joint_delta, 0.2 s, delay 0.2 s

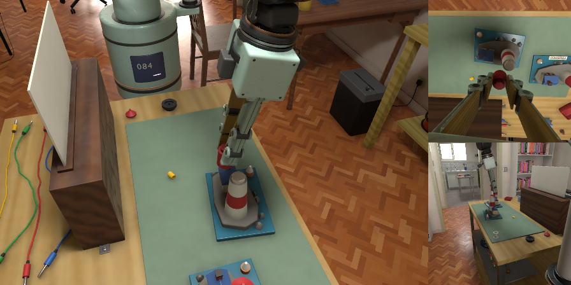R joints -11 41 91 -14 54 -63, 841 96 230, -4 -21 -98, 99 -13 -1, 32. Torso joints 154. Camera 1282 -59 696, -69 20 -69, 27 96 0

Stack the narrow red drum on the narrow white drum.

R491525464504506509497
